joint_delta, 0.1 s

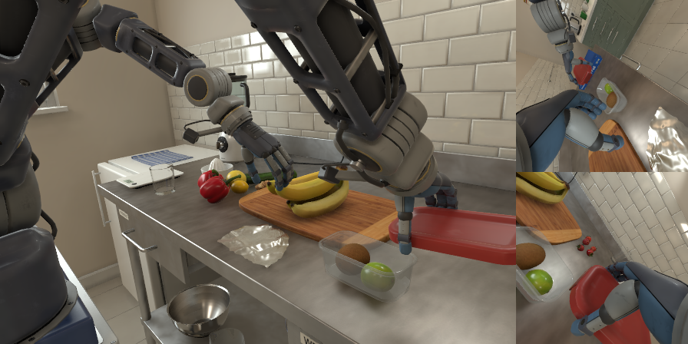R joints -102 -49 -125 113 49 -6 -103, 688 -381 138, 19 -3 -98, 98 9 18, 81, tips 14 -11 102, 18 95 100, 4 94 103, -10 94 100. L joints 30 48 68 116 -55 17 -24, 645 -101 169, 26 2 -97, -9 100 0, 51, tips 12 -7 105, 18 -71 105, 3 -71 105, -10 -71 102. Torso joints 639. Camera 224 -598 370, 60 75 -27, 76 -64 -8

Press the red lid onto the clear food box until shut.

R499502499500501501500497t497548499i499463504m501475501r501490503 L503501503500504503495501t500500500i500500500m500500500r500501500
